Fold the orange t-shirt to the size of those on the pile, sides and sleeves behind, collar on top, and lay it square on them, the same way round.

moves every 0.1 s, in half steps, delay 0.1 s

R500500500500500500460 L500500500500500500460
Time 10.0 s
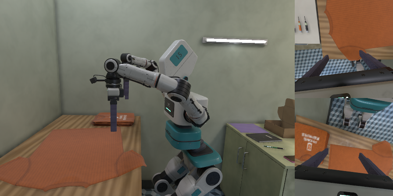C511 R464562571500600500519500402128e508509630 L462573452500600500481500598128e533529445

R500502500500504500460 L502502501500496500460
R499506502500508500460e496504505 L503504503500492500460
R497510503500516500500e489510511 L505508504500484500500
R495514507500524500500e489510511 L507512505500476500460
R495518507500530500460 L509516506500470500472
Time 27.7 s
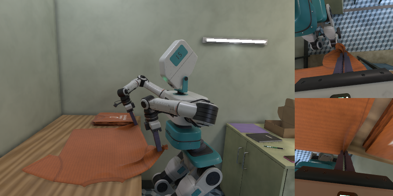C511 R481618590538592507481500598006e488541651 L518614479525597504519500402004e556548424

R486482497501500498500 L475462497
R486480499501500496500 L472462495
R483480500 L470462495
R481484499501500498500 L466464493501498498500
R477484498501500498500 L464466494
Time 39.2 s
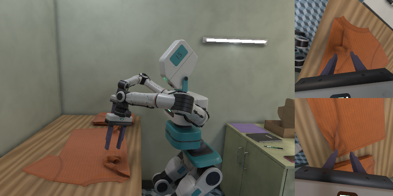C511 R443609585478598502405478524050e491537651 L458609469479597490421477443055e536542435

R514510501504468506500 L518510503496532505500
R514510503502468507500 L518512503496532505500
R514510503502470507500 L516510504494530504500
R514510503502472505500 L516510504495528502500
R510508502501478503500 L512508503497522501500
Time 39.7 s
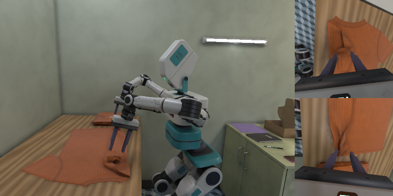C511 R447611586471596497404471494050e493540658 L463612470472596493409471471055e543546430

R506504500501486503500 L508506501499514502500
hold
R502500501500498500500 L502500501500502500500
L500500500
R500500500
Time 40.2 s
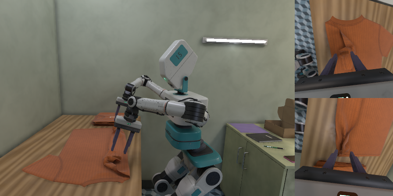C511 R448613586470595494406469482050e495542660 L465614470470595495407469482055e545548428

L500500500500500500511
R498506499 L498506499
R496512500 L498512499
R494518500 L496518499
R494522500 L494522498
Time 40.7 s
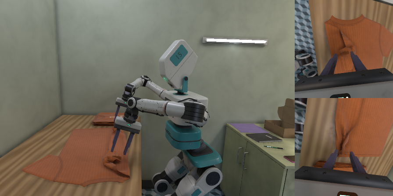C511 R448614586470595494406470482050e494542660 L465615470470595495406469482055e545548428

R492524499 L494524498498498499500
R492524499 L494524498e492498503
R492526499 L494524498
R494524500e496502494 L494522498
R494518500 L496520499
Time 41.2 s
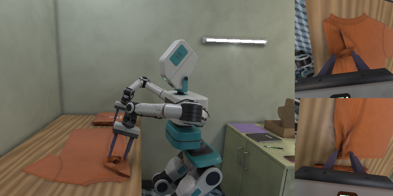C511 R446621586470595494406470482050e492545659 L463622469470595494407469482066e543549428

R496512500 L497514497
L498506499
R498502499
hold
L500500500
hold
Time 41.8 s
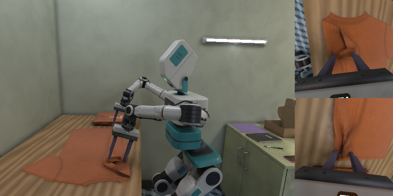C511 R445623586470595494406470482050e492545659 L463624469470595494407469482066e542550428

R502500501500500500490 L500500500500500500490
R500500500500500500490 L500500500500500500490
R500500500500500500490 L500500500500500500490
hold
R500500500500500500490 L500500500500500500490
R500500500500500500490 L500500500500500500490
R500500500500500500490 L500500500500500500490
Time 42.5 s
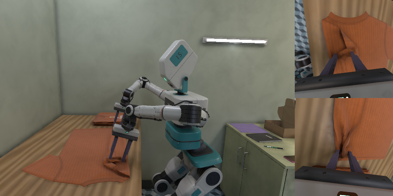C511 R445623586470595494406470482030e492545659 L463624469470595494407469482056e542550428

R500500500500500500490 L500500500500500500490
R500500500500500500490
R500500500500500500490 L500500500500500500490
R500500500500500500491 L500500500500500500490
R500500500500500500495 L500500500500500500490
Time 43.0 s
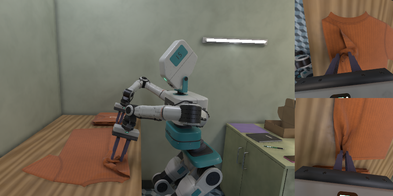C511 R445623586470595494406470482007e492545659 L463624469470595494407469482036e542550428

L500500500500500500490
L500500500500500500490
hold
hold
L500500500500500500490
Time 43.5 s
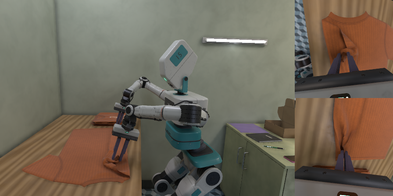C511 R445623586470595494406470482004e492545659 L463624469470595494407469482026e542550428

L500500500500500500490
L500500500500500500490
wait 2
L500500500500500500492
L500500500500500500492
L500500500500500500492
hold
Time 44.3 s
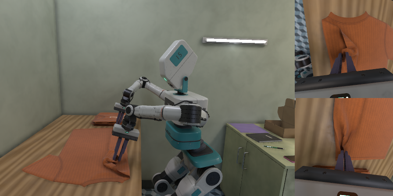C511 R445623586470595494406470482004e492545659 L463624469470595494407469482007e542550428

L500500500500500500495
hold
hold
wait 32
R500498500 L500496500
R500496500501500498500 L500490500501500498500
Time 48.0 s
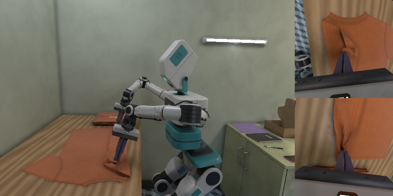C511 R445623586470595494406470482004e492545659 L463624469470595494407469482004e542550428

R499492502501500496500 L500482500501500496500
R501490503502500494500 L502476501500500496500
R502486505501498492500 L504468500500500494500
R502484505502500490500 L506462500503500493500
R502484505503500488500 L506460500501500492500
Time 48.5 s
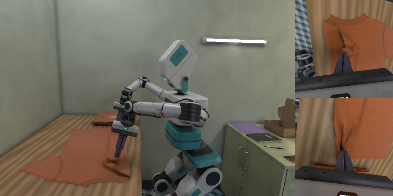C511 R445621587474597495405474482004e492544658 L463619469473596495406473482004e542548429

R504482506504500489500 L508458501501500492500
R505482509502500490500 L510456502501500492500e498478510
R508480507502500490500 L513456501501500492500e500474511
R512480509502500490500 L518452503502500490500
R516478508502500490500 L522450504502500490500
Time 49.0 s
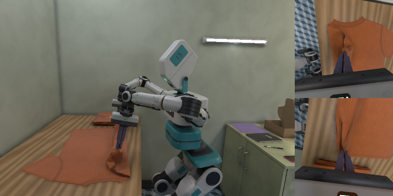C511 R446616588484599497403484481004e491543657 L466607469481598496404480481004e542543431

R519480512503500488500 L526450504502500490500
R521482513503500488500 L528452505502500490500
R520484510503500488500 L526456504502500490500
R520486510504500491500 L524460505502500490500
R520488510504500491500 L524466505501500492500
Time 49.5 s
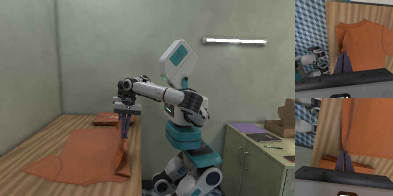C511 R452611591495600499402495481004e492542657 L473593470489599498402489481004e543539433

R520490510502500490500 L524470505501500492500
R518492509502500490500 L522472504501500492500
R518494509502500490500 L520476504500500494500
R517496507501500492500 L518480503500500494500
R513498505502500494500 L516486504502500494500
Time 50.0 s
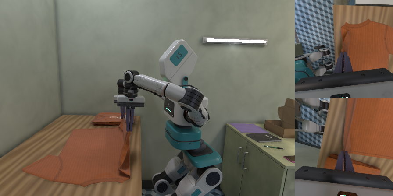C511 R456608593503600501402503481004e493541658 L478586472496600499402496481004e544536434

R511498504502500494500 L509492504501500496500
R507498503 L508494501
R504500501501500498500 L504496500501500498500
hold
hold
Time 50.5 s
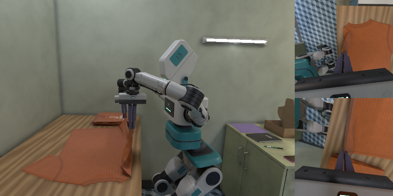C511 R459608595508600502402508481004e493541658 L482583472499600500402499481004e544535434

hold
hold
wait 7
R506500502499500497500 L506496502
R511498504500500496500e507494505 L512492503499500497500
R519498505500500496500 L518488503
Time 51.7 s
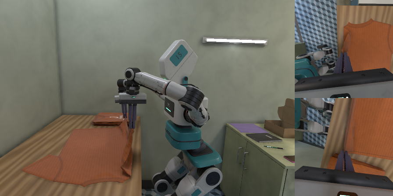C511 R460608595509600502402509481004e493542658 L482582472500600500402500481004e544535434

R526498506500500494500 L522486504501500496500e513490501
R527496508503500493500 L525484503501500496500
R527496508503500493500 L525484503500500496500
R528496507501500492500 L525484503500500496500
R527498508501500492500 L526484506500500494500
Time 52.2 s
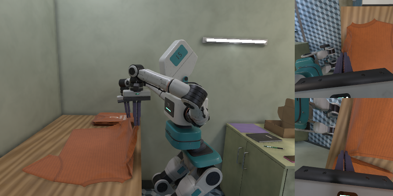C511 R467607597515599503403515481004e494541659 L489578473503600500402503481004e547533434

R521498506500500494500 L520488504
R516498504500500496500 L514492501
hold
R502500501 L502498501
hold
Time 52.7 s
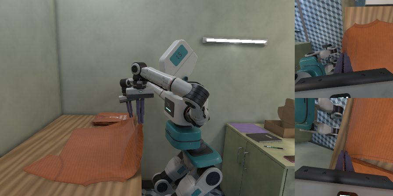C511 R471606598519598503404519481004e496542661 L493576474505600500402505481004e548533434

hold
hold
R497500501 L498502499
R496502500 L496504499
R494504500501500498500 L494506500
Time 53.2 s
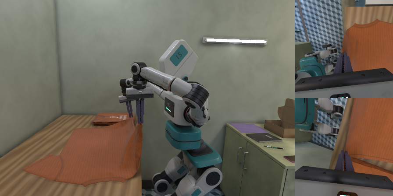C511 R471607598519598503404519481004e495542661 L492576474505600500402505481004e548533434

R492504499 L492508499
R488504497501500498500 L490510498
R486506497 L486512497
R486506497501500498500 L483514495
R484506498 L480514496
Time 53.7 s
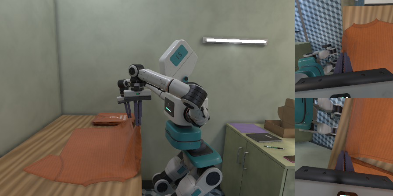C511 R468608597520598504404521481004e494542659 L489579473505600500402505481004e547534434

R482506497501500498500 L477514498502500501500
R482506497501500496500 L474516496
R482504497 L471516493501500498500
R482504497501500498500 L466512493
R482504497501500496500 L464512494501500498500e474496516
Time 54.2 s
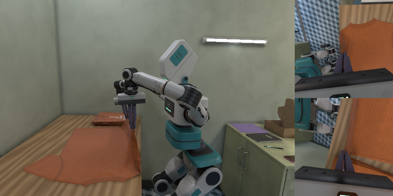C511 R463609597523597504404523482004e491543656 L482583472506600501402506481004e542535435

R482504497 L460512493501500498500
R482504497501500496500 L458512492
R482502497501500496500e490496481 L458512492499500497500
R481504499501500496500 L460514493
R479506498500500496500 L460518493501500498500
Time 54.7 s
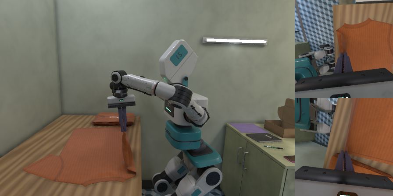C511 R458610596527596506405527482004e487543651 L471586470509600502402509481004e534535440

R482508497 L458522492501500498500
R483508495501500496500 L458524492
R482508497501500496500 L458524492501500498500
R482510497501500496500 L458528492501500498500
R482510497 L462530494499500497500
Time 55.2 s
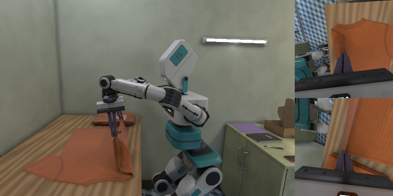C511 R453612595531595506407531482004e484545646 L460592468511599503402512481004e524538446

R484512498501500496500 L464530494
R484512498500500496500 L464532494501500498500
R484512498500500496500 L464536492501500498500
R486514499501500496500 L468538494
R487514499501500496500 L470540495499500497500
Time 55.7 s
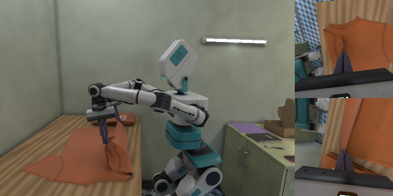C511 R448616594534594506408535483004e481548641 L449602466514599503403514481004e515544453

R488514497 L472540495
R488514497501500498500 L475540497501500498500
R492514499501500496500 L480536496
R492514499501500496500 L482536497500500500500
R492514499 L484534496
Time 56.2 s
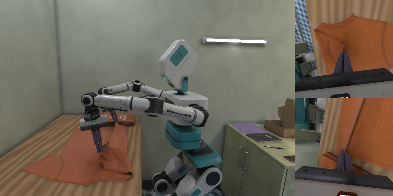C511 R445620594538592507409538483004e478551637 L443612465516599504403516481004e507551459

R494514500501500498500 L488530497
R496512500 L490526498501500498500
R496510499501500498500 L492524499
R496508499 L494520500
R498506499 L496516499498500499500
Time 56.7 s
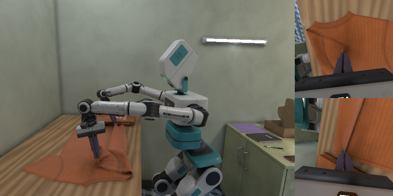C511 R444623594539592508410540483004e477553634 L440620465517599504403517482004e504556463

R499506502 L498512499
R499504502501500498500 L498510499
R500502500
L500502500
hold
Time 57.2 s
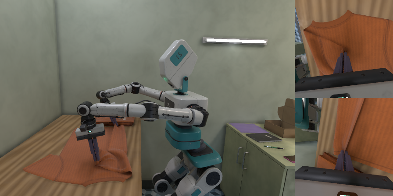C511 R444624594540591508410541483004e476554633 L439623465517598503403517481004e503558464

hold
hold
R500500500498500499532 L500500500500500500532
hold
R500500500500500500500
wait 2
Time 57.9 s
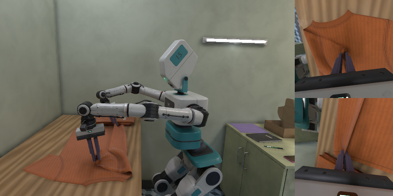C511 R444624594540591508410541483016e476554633 L439623465517599503403517481024e503558463

hold
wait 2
R498500499
R494500500499500502500 L496500499
R490500498499500504500 L492498499500500504500
R484498496500500506500 L486498497499500508500
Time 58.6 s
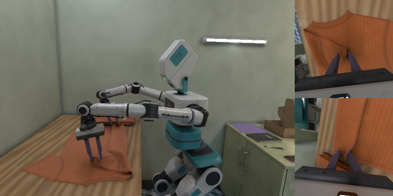C511 R443624594540592507410540483036e476554633 L439623465517599503403517481036e503558464

R479494494498500510500 L483496495498500510500
R472492493496500511500 L478494496497500512500
R468492494496500511500 L474492494497500512500
R466488493497500514500 L472488493499500514500
R464486492498500516500e504482495 L470486495498500516500
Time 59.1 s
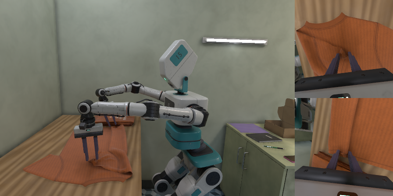C511 R436622592531595505407531482036e476553632 L433621463506600501402507481036e504557462

R462480494497500518500 L470480495496500516500
R458474492496500520500 L470476495496500516500
R458470492496500520500 L470470495498500516500e508478497
R458464492496500522500 L474464494498500516500
R456456491496500522500 L476458495496500516500
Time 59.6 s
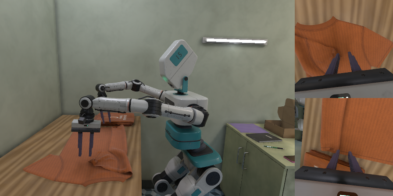C511 R425615590513599502403513481036e477549631 L425615462491600499402491481036e506553461

R456450491496500522500 L478452496496500516500
R459446490496500520500 L482448497499500514500
R464446494497500518500 L486448497499500513500
R472454495497500514500 L490458498499500508500
R480468496498500510500 L494470498498500506500
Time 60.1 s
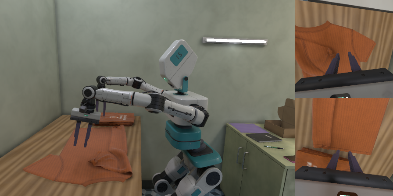C511 R414601588495600499402495481036e479543630 L420601461478597497404478482036e509547459

R488484497 L498484499
L500496500
R500500500
hold
B501500500
B508500496
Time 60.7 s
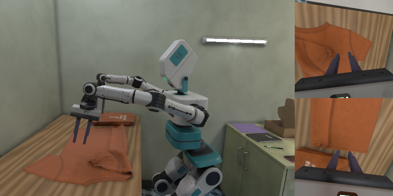C511 R412598587492600498402491481036e480542629 L419598461476597496405476482036e509545459

B522500489
B537499481
B549499476
R499504502 L497502501 B555499473
B556499473
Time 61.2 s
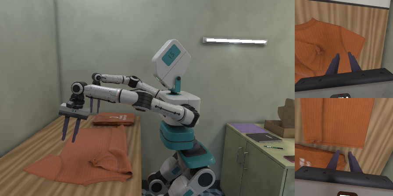C511 R399598593491600499401491486036e469542632 L400598466476597497404476487036e490545460

B551499475
B542499479
B529499485
R501496498 L503498499 B514499492
hold
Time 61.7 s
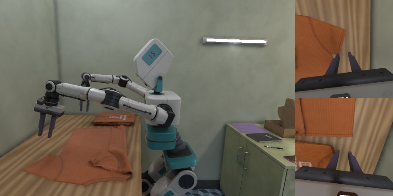C511 R378599604492600499400492495036e451542637 L369599477476597499403476495036e457545465

hold
hold
hold
hold
hold
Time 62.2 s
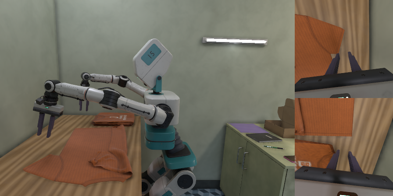C511 R377598605491600499400491495036e450542637 L367598479476597499403476495036e456545465

R498504493 L498504493496502499506
R497510486501498498500 L498510484492504499500
R494518478501496498500 L499518476488506497500
R492522471501496498500 L498524467484508496500
R491526468501496498500 L497528464482512497500
R492530465499494497500 L496528462479512498500
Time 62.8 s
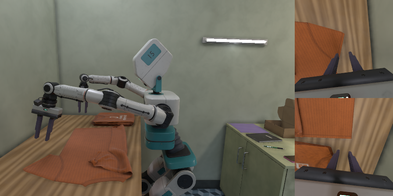C511 R376601602492600499400492494036e448543633 L367601475477597493403477501042e455546466

R492532467499494497500 L496530460475512497500
R491534468501494496500 L497532464476512495500
R492532471501494496500 L497532469478512496500
R495532474501496498500 L497530471478512496500
R495532479501496498500 L497530475483512495500
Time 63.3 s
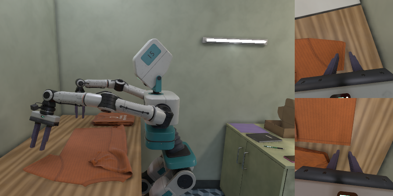C511 R374610592496600500401496488036e444549624 L365610464479594474403483518042e453549467

R494532483501496498500 L498530478487510495500
R495534481 L498530478490508494500
R497534481500496500500 L497530480488508493500
R498534484499496497500 L498532482488510493500
R497532486499496497500 L500530485490510494500
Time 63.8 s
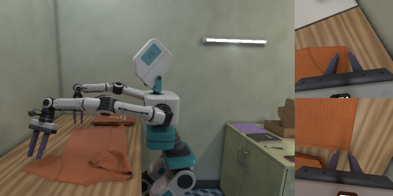C511 R373620586498600500401498484036e442554619 L365619457481591463405492529042e451554469

R498530488501498498500 L499528487491508496500
R497526492501498498500 L499524491491506496500
R498522495 L500518494493504495500
R499514497500498500500 L499510497497504497500
R500506500 L499504497498502499500
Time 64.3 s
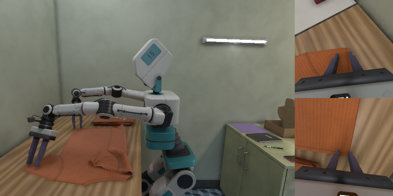C511 R372627584500600500402500482036e441560614 L365626454483589457407499536042e450558470

R500502500
hold
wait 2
R500502500 L500502500
R500506500 L500504500
R500508500 L499506497
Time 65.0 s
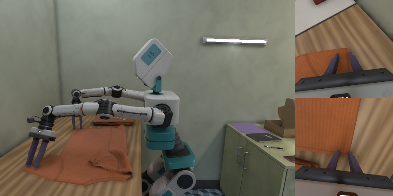C511 R372628584500600500402500481036e440560614 L364627454483588456407500537042e450559470

R500506500 L499506497
R500508500 L499506497
L499506497
hold
R500508500 L499506497
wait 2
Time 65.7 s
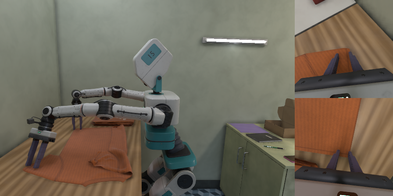C511 R372629584500600500402500481036e440561614 L364627453483588456407500537042e449560470

hold
R502508501500500500490 L503506497500500500490
R508508501 L509508495500500500490
R508508501 L509508495501500498490
R502508501
L503508499501500498497
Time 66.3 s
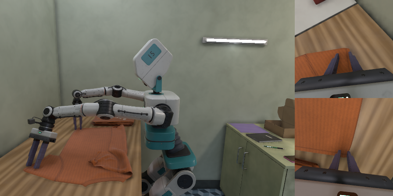C511 R373629584500600500402500481025e441560616 L365628453482588456407499537032e450558468

hold
hold
hold
hold
R504508501501500498492 L503508497500498500490
R507510503 L509508495
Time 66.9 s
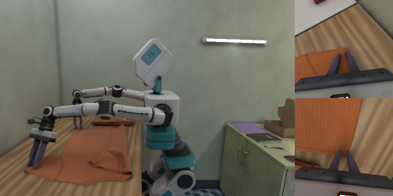C511 R373629584500600500402500481025e441560617 L366628452482588456407499537021e450558468

R506510500500500500500 L509508495501500498497
R502508501 L506508496
R500510500500500500497
R500510500500500500491
hold
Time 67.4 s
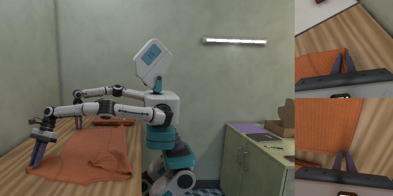C511 R374629584500600500402500481015e441559618 L367628452482588457407499536016e451557466

R497510501500500500509
L503508499499500497503
hold
L501508498
hold
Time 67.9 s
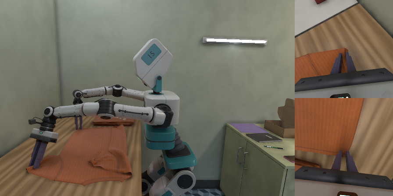C511 R374629584499600500402499481017e441559618 L367628452482588456407500536019e451557466

R500510500 L501508498500500500497
hold
hold
L500508500501500498496
L500508500501500498509
